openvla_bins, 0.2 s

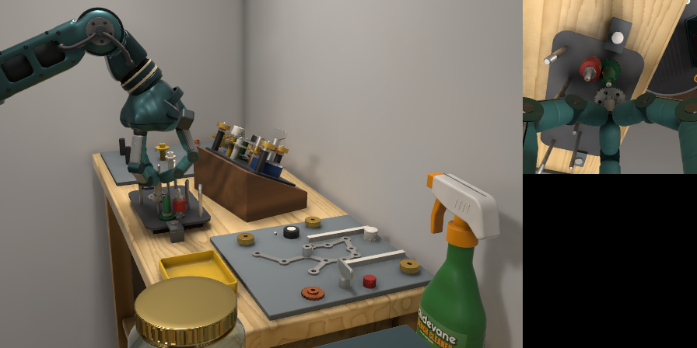R -163 15 910, -1 95 32, -99 4 -16, 6, tips 0 -11 137, 10 6 137, -10 5 136. Base. Camera 379, 1 -95 -32

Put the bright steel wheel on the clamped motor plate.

128 131 129 128 128 128 0 128 128 128 128 128 128 128 128 128 128 128 128
